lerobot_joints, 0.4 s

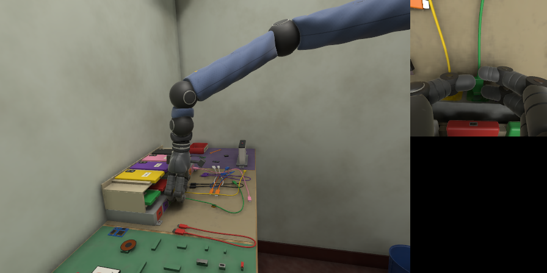R joints 90 13 -117 72 -59 4 45, 912 -11 827, 9 6 -99, -28 96 3, 5, tips 0 -16 159, 15 9 161, -15 15 161. Torso joints 780. Base. Camera 495 499 1200, 49 -84 -23, -87 -49 -5
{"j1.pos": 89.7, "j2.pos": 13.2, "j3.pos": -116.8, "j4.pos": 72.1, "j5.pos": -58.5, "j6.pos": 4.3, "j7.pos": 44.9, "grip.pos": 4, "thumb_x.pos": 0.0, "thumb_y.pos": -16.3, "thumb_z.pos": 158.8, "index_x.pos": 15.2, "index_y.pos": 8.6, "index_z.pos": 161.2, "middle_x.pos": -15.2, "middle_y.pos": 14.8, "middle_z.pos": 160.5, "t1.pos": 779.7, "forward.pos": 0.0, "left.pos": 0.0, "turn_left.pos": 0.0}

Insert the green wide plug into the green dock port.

{"j1.pos": 88.7, "j2.pos": 15.0, "j3.pos": -116.0, "j4.pos": 72.0, "j5.pos": -55.7, "j6.pos": 6.6, "j7.pos": 43.7, "grip.pos": 0, "thumb_x.pos": 0.0, "thumb_y.pos": -7.3, "thumb_z.pos": 153.8, "index_x.pos": 15.2, "index_y.pos": -0.3, "index_z.pos": 156.1, "middle_x.pos": -15.2, "middle_y.pos": 7.0, "middle_z.pos": 156.5, "t1.pos": 786.0, "forward.pos": 0.0, "left.pos": 0.1, "turn_left.pos": 0.0}
